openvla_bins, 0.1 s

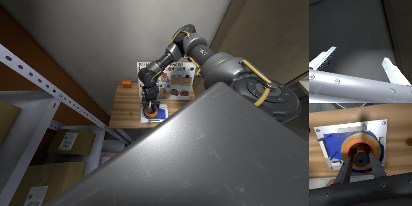R -23 34 738, -1 50 87, -99 12 -8, 41. L -4 -476 -36, 46 -76 46, 71 63 33, 110. Base. Head -36 60. Camera 749, 0 -50 -87

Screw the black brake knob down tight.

128 128 128 128 128 128 1 128 128 128 128 128 128 255 128 128 128 128 128
